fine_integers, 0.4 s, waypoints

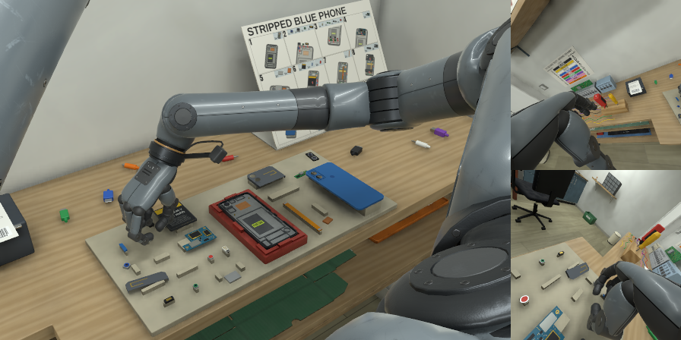R 603 -167 48, 0 -1 -100, 29 96 -1, 5, tips 17 31 108, 25 61 109, 6 43 74, -13 40 66. L 517 194 447, 0 0 -100, -100 0 0, 96, tips 17 13 122, 29 -106 123, 6 -107 125, -18 -107 121. Base. Camera 125 413 662, 36 -76 -55, -90 -43 1
60271,-16651,4843,4636,31058,-124,469,1679,3101,10777,2521,6090,10920,560,4349,7439,-1310,4011,6624,51685,19391,44660,-22212,22205,12,9600,1685,1262,12196,2906,-10596,12350,560,-10688,12460,-1799,-10704,12098,0,0,0

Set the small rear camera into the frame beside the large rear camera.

62504,-10790,2877,2540,31228,-184,490,1693,3087,10777,2484,6101,10916,560,4357,7398,-1312,4011,6639,51677,19400,44660,-22215,22220,-6,9600,1684,1262,12196,2906,-10596,12350,560,-10688,12460,-1800,-10704,12098,-5,-1,-2
